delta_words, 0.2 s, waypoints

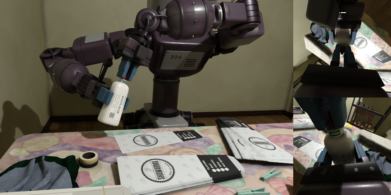R -81 190 627, 67 7 -74, -65 -42 -63, 58. L -59 117 653, -33 90 -29, 76 43 48, 14. Camera 313, 1 27 96, 100 -5 0

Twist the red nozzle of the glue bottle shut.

R up 1 tipaway 0 close 3 L up 1 away 1 tipaway 0 open 22
